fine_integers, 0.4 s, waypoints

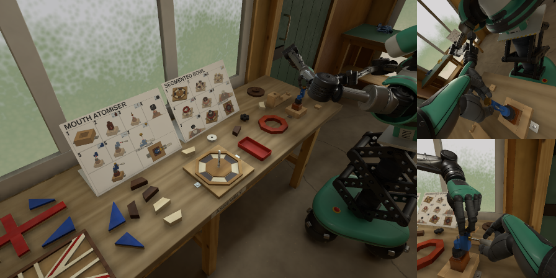R 495 68 133, 34 70 -63, 91 -6 41, 7, tips 16 31 124, 16 60 126, 7 45 62, -10 43 56, -22 42 51. L 499 133 162, -4 -5 -100, 58 81 -6, 18, tips 14 -31 125, 24 -63 125, 5 -65 125, -10 -43 55, -22 -42 51. Base. Camera -31 1365 789, 56 -54 -63, -69 -72 1
49510,6844,13347,-17625,-19719,-12064,687,1565,3102,12447,1594,6035,12582,653,4542,6244,-990,4312,5574,-2167,4156,5064,49888,13250,16215,-9584,-29639,869,1760,1435,-3116,12455,2422,-6263,12533,548,-6490,12516,-994,-4333,5548,-2177,-4168,5081,0,0,0

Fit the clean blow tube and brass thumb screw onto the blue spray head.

49504,6804,13449,-17528,-19798,-12051,1403,1550,2573,12443,1496,6765,12575,658,4265,7054,-985,4064,6341,-2184,3967,5684,49605,13243,16215,3367,-31273,654,2881,1530,-2555,12454,2422,-6790,12537,665,-6883,12527,-989,-4085,6315,-2195,-3980,5702,-2,-36,-2
